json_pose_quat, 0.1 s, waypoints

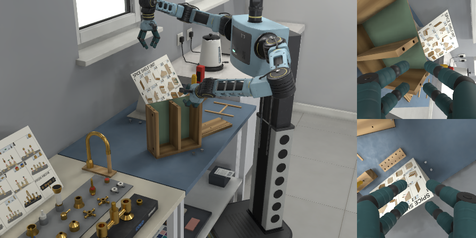R 474 -329 1271, 0 0 -100, 99 13 0, 26, tips 19 -21 131, 19 21 131, -19 21 131, -19 -21 131. L 398 67 1127, 8 -86 -51, -25 -51 82, 20, tips 19 18 131, 19 -18 131, -19 -18 131, -19 18 131. Base. Camera 1009 1743 1869, -29 -86 -43, -95 32 0
{"right": {"position": [0.474, -0.329, 1.271], "rotation": [0.001, 0.658, 0.753, -0.002], "gripper": 0.026, "thumb": [0.019, -0.021, 0.131], "index": [0.019, 0.021, 0.131], "middle": [-0.019, 0.021, 0.131], "ring": [-0.019, -0.021, 0.131]}, "left": {"position": [0.398, 0.067, 1.127], "rotation": [0.486, 0.864, -0.091, 0.100], "gripper": 0.020, "thumb": [0.019, 0.018, 0.131], "index": [0.019, -0.018, 0.131], "middle": [-0.019, -0.018, 0.131], "ring": [-0.019, 0.018, 0.131]}, "base": [0.000, 0.000, 0.000]}

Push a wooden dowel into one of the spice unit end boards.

{"right": {"rotation": [0.001, 0.659, 0.752, -0.002]}, "left": {"position": [0.376, 0.031, 1.135], "rotation": [0.487, 0.797, -0.263, 0.242]}}
